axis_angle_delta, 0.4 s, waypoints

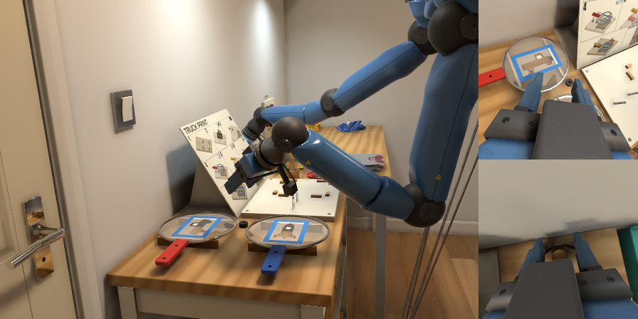R 777 -477 38, 61 -1 -79, -1 -100 0, 52. L 550 201 143, 65 -44 -62, -56 -83 0, 52. Base. Camera 257 1170 443, 28 -93 -23, -96 -27 -6

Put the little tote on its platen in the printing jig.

right position: 0.0 0.0 0.0; gripper: 1.3
left position: 0.0 0.0 0.0; rotation: -0.56 0.73 0.39 0.2
base: 0.0 0.0 0.0
